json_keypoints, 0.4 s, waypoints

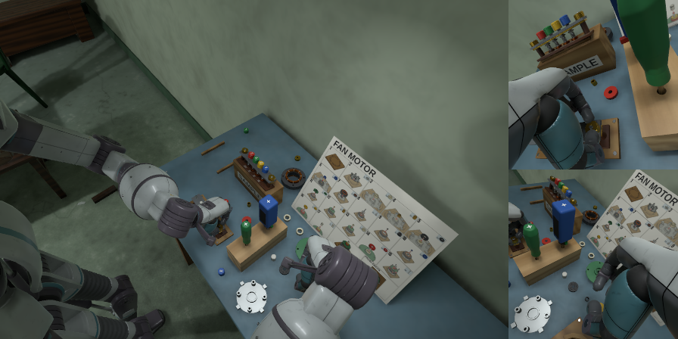R 534 -360 201, -30 7 -95, 77 61 -20, 8, tips 24 38 133, 26 78 136, 9 54 92. L 455 -55 48, 0 1 -100, -89 -45 -1, 4, tips 24 -39 133, 27 -74 135, 9 -54 86. Base. Camera 287 -554 999, 32 53 -79, 84 -55 -2
{"right": {"points": [570.3, -368.4, 314.9, 523.6, -368.1, 203.5, 544.8, -351.3, 198.1], "thumb": [24.0, 38.2, 133.0], "index": [26.2, 78.5, 135.6], "middle": [8.9, 54.0, 92.2]}, "left": {"points": [454.2, -55.2, 167.8, 443.6, -60.0, 47.8, 465.5, -49.1, 47.9], "thumb": [24.3, -39.2, 132.9], "index": [26.7, -74.0, 135.1], "middle": [8.9, -54.1, 86.3]}, "base": [0.0, 0.0, 0.000]}

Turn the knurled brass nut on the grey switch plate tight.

{"right": {"points": [570.2, -368.2, 314.8, 523.4, -368.0, 203.4, 544.6, -351.2, 197.9], "thumb": [24.0, 37.6, 133.0], "index": [26.6, 78.4, 135.6], "middle": [8.9, 54.2, 91.7]}, "left": {"points": [454.9, -55.8, 168.1, 445.8, -57.4, 48.0, 465.2, -52.5, 48.2], "thumb": [26.3, -56.2, 124.7], "index": [29.7, -57.9, 126.8], "middle": [8.9, -54.1, 80.5]}, "base": [0.0, -0.1, 0.000]}
